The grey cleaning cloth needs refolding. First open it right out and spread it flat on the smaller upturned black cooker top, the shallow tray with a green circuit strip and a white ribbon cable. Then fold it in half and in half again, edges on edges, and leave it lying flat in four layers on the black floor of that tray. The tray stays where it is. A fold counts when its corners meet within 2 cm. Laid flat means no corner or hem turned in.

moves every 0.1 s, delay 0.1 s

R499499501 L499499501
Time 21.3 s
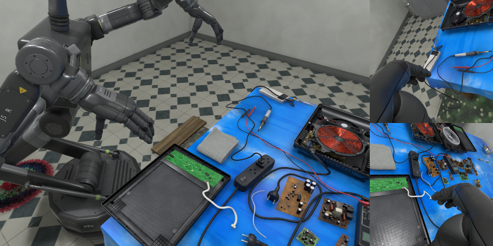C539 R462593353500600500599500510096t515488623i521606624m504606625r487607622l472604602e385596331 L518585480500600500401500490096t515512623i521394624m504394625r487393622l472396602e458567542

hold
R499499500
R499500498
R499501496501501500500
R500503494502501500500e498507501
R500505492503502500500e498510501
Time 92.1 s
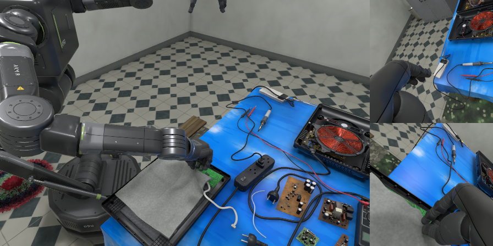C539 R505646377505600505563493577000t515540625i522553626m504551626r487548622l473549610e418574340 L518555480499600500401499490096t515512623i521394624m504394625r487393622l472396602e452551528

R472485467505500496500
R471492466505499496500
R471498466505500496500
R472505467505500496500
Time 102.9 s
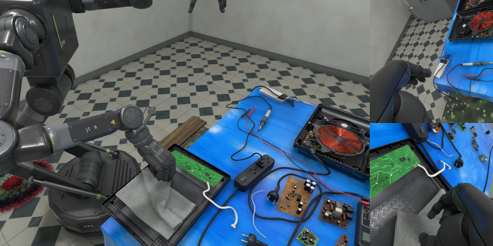C539 R480652370493599491591502458013t515527625i515567626m506543574r490540566l479539560e398586337 L518555480499600500401500490096t515512623i521394624m504394625r487393622l472396602e452551528

R500500509497509500500t501506498i501491498m500500499r500500498l500500499
R500501508497508500500t500503499i500497499m500501500r499500500
R500501506497506500500t501507499i501494499m500500499r500500499l500500499
R500501505498505501500t501510498i501492498m500500497r500500497l501500497
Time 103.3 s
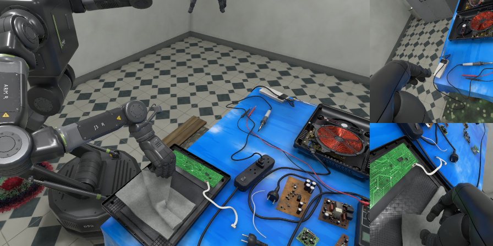C539 R481652373492599488585500447006t515531623i516561624m506543574r490540565l479539559e401594341 L518555480499600500401500490096t515512623i521394624m504394625r487393622l472396602e452551528

R499502505499505501500t501510497i502491497
R499502505499505501500t499494502i499506502m500500502r500500502l500500501
R499503505499505500500i498510503m500500502r500500502l500500502
R500502505499505500500m500500502r500500502
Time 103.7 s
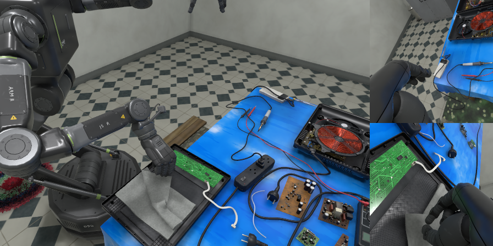C539 R481653374490599487581501442000t516536623i516558624m506543573r490540564l479539558e404598344 L518555480499600500401500490096t515512623i521394624m504394625r487393622l472396602e452551528

R500502504499505501500m500500501r500500501l500500501e507505506
R500501503499504501500t500499500
R499500502
hold
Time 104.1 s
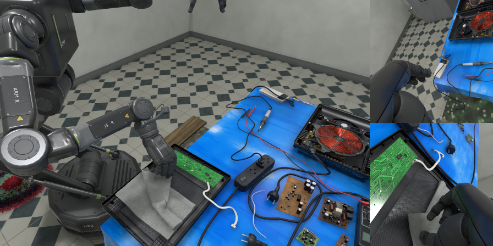C539 R481654376489598487578501437009t515530625i515564625m506543574r490540566l479539559e406600346 L518555480499600500401500490096t515512623i521394624m504394625r487393622l472396602e452551528

hold
R500505502498500498500
R500510503497499497500
R499513504497499497500
R499511503498499497500
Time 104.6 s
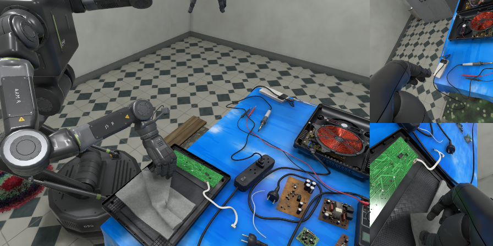C539 R481657376490598485578498437009t515530625i515564625m506543574r490540566l479539560e406602347 L518555480499600500401500490096t515512623i521394624m504394625r487393622l472396602e452551528

R499508502
R499506501
R499504500
R499504500
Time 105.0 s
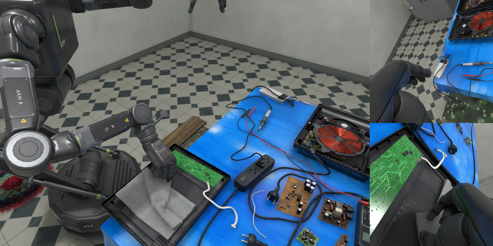C539 R481660376493598483578495438009t515530625i515564625m506543574r490540566l479539560e405603348 L518555480499600500401499490096t515512623i521394624m504394625r487393622l472396602e452551528

hold
hold
hold
Rt500506500i500495500
hold
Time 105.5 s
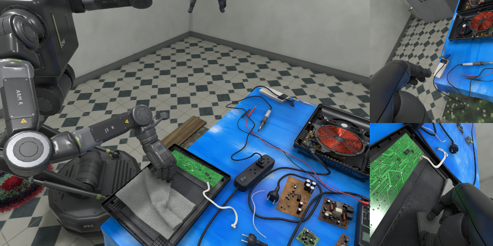C539 R481661376493598483578495438009t515530625i515564625m506543574r490540566l479539560e405604348 L518555480499600500401500490096t515512623i521394624m504394625r487393622l472396602e452551528

Ri501494500
Rt501506500i501494500
Rt501505500i501494500
Rt501505500i501494500
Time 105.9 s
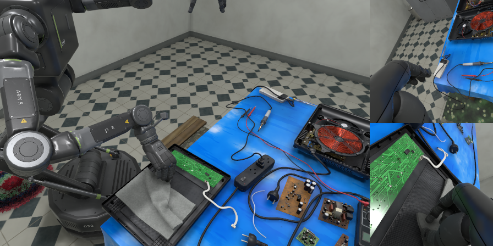C539 R481661376493598483578495438000t514535625i516558626m506543574r490540566l479539560e405604348 L518555480499600500401499490096t515512623i521394624m504394625r487393622l472396602e452551528

Rt501506499i501494499
Rt500506500i501493499
Rt500506500i501494498
R499500501t500505500
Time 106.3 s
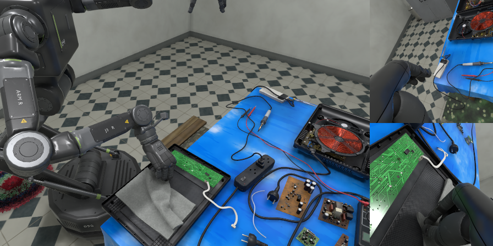C539 R481661376493598483578495438000t515541625i517552626m506543574r490540566l479539560e405604348 L518555480499600500401500490096t515512623i521394624m504394625r487393622l472396602e452551528

Rt501505499
Rt502515495i502487495m500500498r500500498l500500499
Rt503522492i503481492m500500497r500500497l501500497
Rt503525492i503480491m500500497
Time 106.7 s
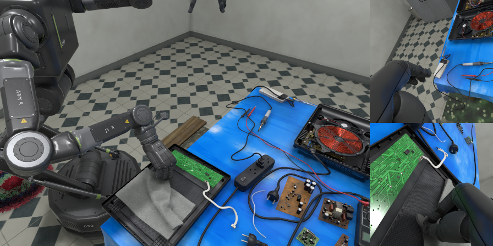C539 R481661376493598483578495438000t514541626i517550625m506543573r490540565l478539559e405604349 L518555480499600500401500490096t515512623i521394624m504394625r487393622l472396602e452551528

Rm500500497r500500497l501501497
R499498500m500500497r500500497l501501497
R499496500m500500497
R499492500m500500497r500500497l500500498
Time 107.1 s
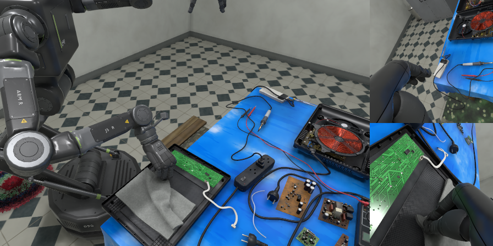C539 R481661376493598483578495438000t512542625i518550625m506545570r491540561l479540555e405604349 L518555480499600500401499490096t515512623i521394624m504394625r487393622l472396602e452551528

R499486501m500500497l500500498
R499479501t505523492m500500497r500501497l500500498
R499479501m500500497l500501498
Rm500500497r499501498
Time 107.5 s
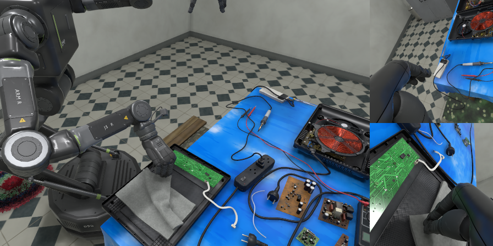C539 R481656376493598483578495438000t512543625i518550625m506546568r491540558l479540553e405602348 L518555480499600500401500490096t515512623i521394624m504394625r487393622l472396602e452551528

R499494501m500500497r499501499
Rt503500499i499500500m500499499r499502501l500501501
Rm500498503r500500504l500499504
Rm500498506r500499506l500499505
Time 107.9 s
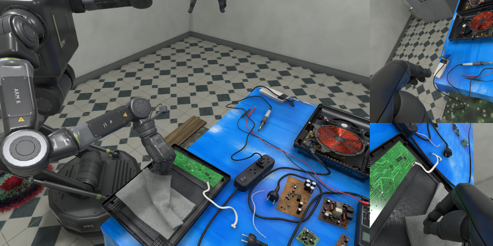C539 R481654376493598483578495438000t513542626i517551626m506545565r490542558l478541552e405601347 L518555480499600500401500490096t515512623i521394624m504394625r487393622l472396602e452551528

Rt503509496i501492497m500499504r500499503l501499503
Rt502507498i501495498m500500499r500501499l500500499
Rm500500499r500501499l500500499
Rt502507498
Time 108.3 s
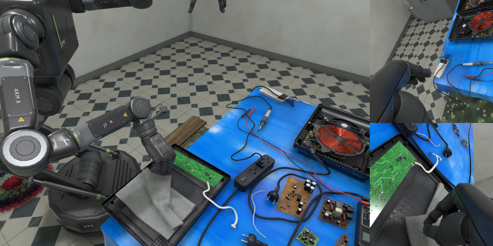C539 R481654376493598483578495438000t513541625i517551625m506544568r490541561l478540555e405601347 L518555480499600500401500490096t515512623i521394624m504394625r487393622l472396602e452551528

Rt502501500i500502501m500499504r500499501
Rt501484502i499513503m500500519r500496509l501498503
Rt499468503i499539502m498517544r499505539l503497523
Rt501453499i502545499m498550551r495540559l499515547
Rt502466498i504534497m498561536r495561549l493551547
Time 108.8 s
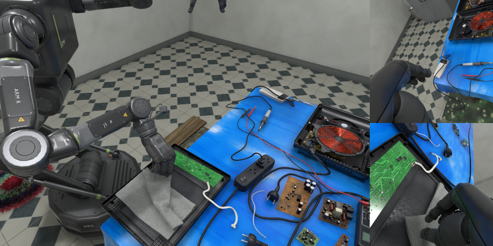C539 R481654376493598483578495438002t514534626i516560628m506542581r490538566l479538557e405601347 L518555480499600500401500490096t515512623i521394624m504394625r487393622l472396602e452551528

Rt502476495i505515497m500546512r499555522l491563525
Ri503510497r501528502l495550500
Rm500507499r502513498l499520494
Rr500509498l500508496
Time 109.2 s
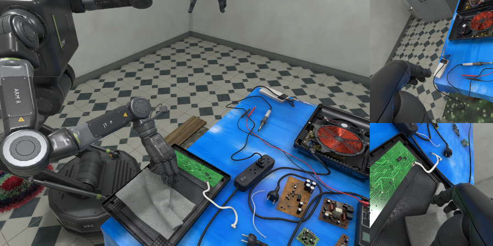C539 R481654376493598483578495438095t515491624i520598626m504603626r487598623l472596606e405601347 L518555480499600500401500490096t515512623i521394624m504394625r487393622l472396602e452551528

Rt500501501i500502499m500499500r500504499l500501499
R500498499501499499500t500512502i500496500m500493500r500494500l500497502
R500497496502496499500t500517502i500490500m500488500r500488500l500493504
R499497493504493499500m500488500r500489500
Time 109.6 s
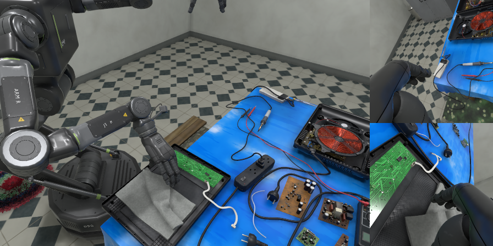C539 R481654376493598484579495438095t515491624i521599626m504603625r488604622l472602604e405601347 L518555480499600500401499490096t515512623i521394624m504394625r487393622l472396602e452551528

R499496492504492499500t500510500m500488500r500489500l501493503
R499496492505492498500t500509499i500494499m500488500r500488500l501490503
R500495493505492498500t500511500i500489500m500488500r500488500l500488502
R499496493505492498500t500511500i500489500m500488500r500488500l500488501
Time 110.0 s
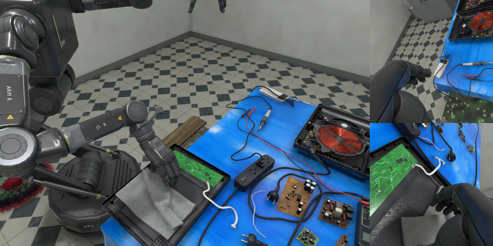C539 R481653373496599488584497446066t515508625i521591625m504588625r488588622l473591609e402596342 L518555480499600500401500490096t515512623i521394624m504394625r487393622l472396602e452551528

R500496493505492499500t500510500i500489500m500488500r500488500
R499496492505492499500t500508500i500488500m500495500r500495500l500492499
R499496492505492499500t500502500i500495500m500495500r500495500l500498499
R499496492505492498500t500503500i500495500m500497500r500497500l500497500
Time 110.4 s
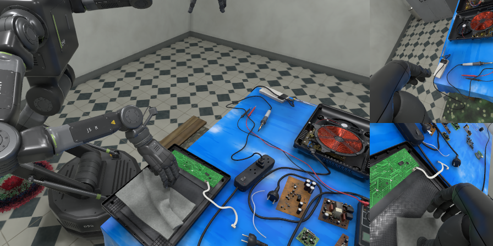C539 R481653371499600494589499455039t515521625i521576626m504574625r488574622l473577610e398588337 L518555480499600500401500490096t515512623i521394624m504394625r487393622l472396602e452551528

R500497493505492498500t500503499l500498500
R500497493505492498500t500509498i500494499m500497499
R500498493504492499500t500502500i500498500m500499500
R499498493504493500500t500498501i501500500
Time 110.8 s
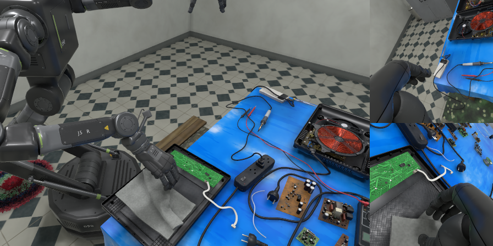C539 R482652368501600501593499464030t515525624i520570625m504571625r488571622l473574609e395579334 L518555480499600500401500490096t515512623i521394624m504394625r487393622l472396602e452551528

R499499493504493500500t500496501
R499499494505493500500i500501500
R500500494504492500500
R500500494504492500500
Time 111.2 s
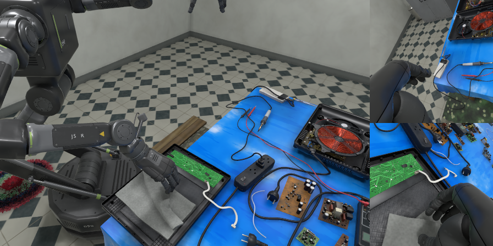C539 R482652365501600507596501474031t515524625i521570625m504570625r488571622l473573609e394573332 L518555480499600500401499490096t515512623i521394624m504394625r487393622l472396602e452551528

R500500494504493500500
R499500493504493500500
R499501493504493500500
R499501494504492500500
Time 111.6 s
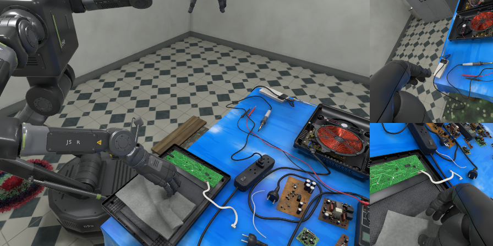C539 R482653363499599512599503483032t515523625i521570625m504570625r488571622l473573609e394568331 L518555480499600500401500490096t515512623i521394624m504394625r487393622l472396602e452551528

R500500494505493500500
R499500494504493500500
R499501494504493500500
R499500495503494499500
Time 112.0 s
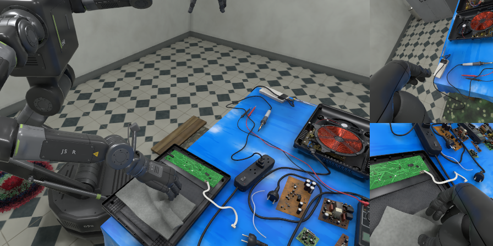C539 R482653361498598518600503493032t515523625i521570625m504570625r488571622l473573609e394566330 L518555480499600500401500490096t515512623i521394624m504394625r487393622l472396602e452551528

hold
R500498500
hold
hold
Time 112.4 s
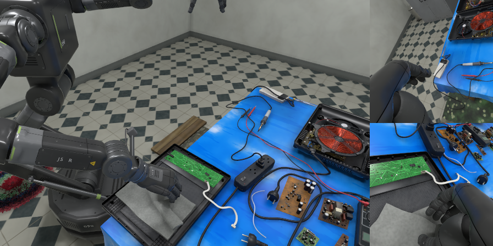C539 R482654359498598520600503498032t515523625i521570625m504570625r488571622l473573609e394565330 L518555480499600500401500490096t515512623i521394624m504394625r487393622l472396602e452551528

R500503500
R501507499
R501510499501500499500
R501508500
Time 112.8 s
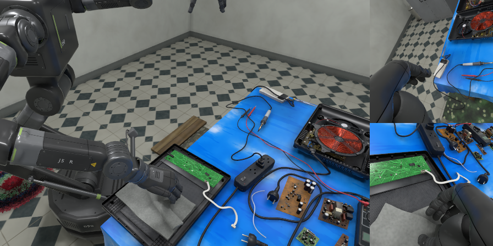C539 R482655359498598520600503498032t515523625i521570625m504570625r488571622l473573609e394567331 L518555480499600500401500490096t515512623i521394624m504394625r487393622l472396602e452551528

R500506500
R499504501
R499503501
R499502501
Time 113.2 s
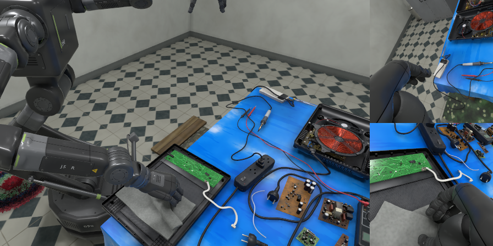C539 R483658359498598521600502498032t515523625i521570625m504570625r488571622l473573609e394570331 L518555480499600500401499490096t515512623i521394624m504394625r487393622l472396602e452551528

hold
hold
R499499501
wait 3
R498499501t500503500i500497500m500497500r500497500l500498500
Rt500506500i500495500m500495500r500494500l500495500
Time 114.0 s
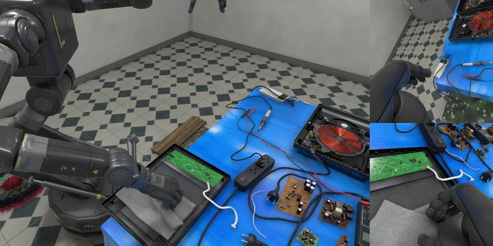C539 R483659359498598521600502498032t515523625i521570625m504570625r488571622l473573609e394571331 L518555480499600500401500490096t515512623i521394624m504394625r487393622l472396602e452551528

R497499501i500495500m500495500
R497499501t500505500i500495500m500495500r500494500l500495500
R497499501t500505500i500495500m500495500r500494500l500495500
R497498501t500505500i500495500m500495500r500494500l500495500
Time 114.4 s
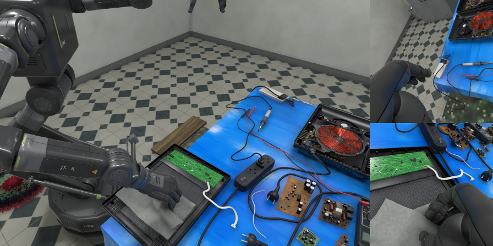C539 R482659359498598521600502498021t515529625i521565625m504565626r488565622l473568609e394570331 L518555480499600500401500490096t515512623i521394624m504394625r487393622l472396602e452551528

R497498501t500505500i500494500m500494500r500494500l500495500
R497498501t500505500i500494500m500494500r500494500l500495500
R497498501t500506500i500494500m500494500r500494500l500495500
Rt500506500i500493500m500494500r500494500l500495500
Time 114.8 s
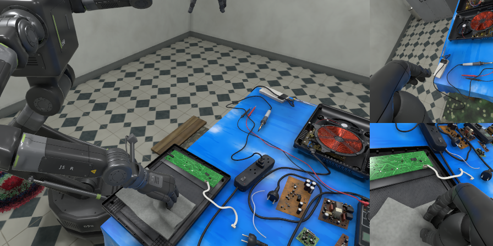C539 R482659359498598521600502498010t515533625i521559626m504558626r488558622l472562609e394570331 L518555480499600500401500490096t515512623i521394624m504394625r487393622l472396602e452551528

R497498501t500508499i500492499m500494499r500494499l500495500
R497497501t500510499i500491498m500494499r500494499l500495500
R498496501t501505499i500492498m500493499r500495500l500495500
R499496501t501506498i500494498m500495499l500494500
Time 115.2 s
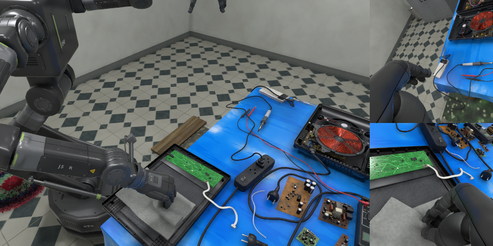C539 R481659359498598521600502498003t514536626i521553626m504553626r488550621l472556609e394569331 L518555480499600500401499490096t515512623i521394624m504394625r487393622l472396602e452551528

R499494501t502514496i499493498m500496498l500495500
R499491501t502522493i499491497m501495497
R499485501t503527491i499489496m501494496
R499481501
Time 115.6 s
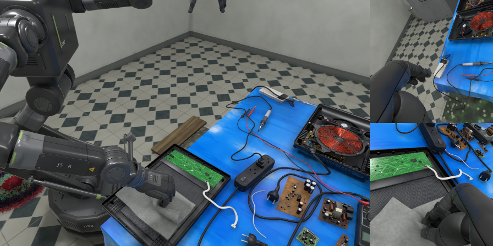C539 R481657359498598521600502498001t514535626i521551626m504552626r488547622l472550609e394567331 L518555480499600500401499490096t515512623i521394624m504394625r487393622l472396602e452551528

R499485502
hold
hold
hold
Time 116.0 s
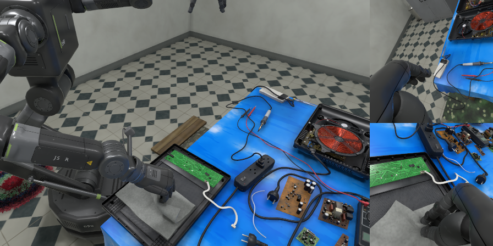C539 R481653359498598521600502498000t515536626i523551626m504552626r488547622l472549609e394563330 L518555480499600500401500490096t515512623i521394624m504394625r487393622l472396602e452551528

hold
R499498501
hold
R498498500500497501500
